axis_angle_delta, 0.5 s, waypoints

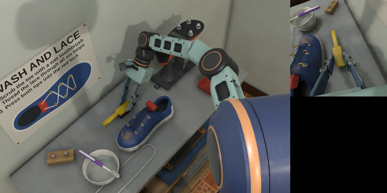R 639 -67 49, -5 56 -83, 100 8 0, 33. Base. Camera -73 336 1132, 50 -35 -79, -65 -76 -7

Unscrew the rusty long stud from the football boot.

position: 0.0 0.0 0.0; rotation: 0.06 0.97 -0.22 0.1; gripper: 5.0
base: 0.0 0.0 0.0
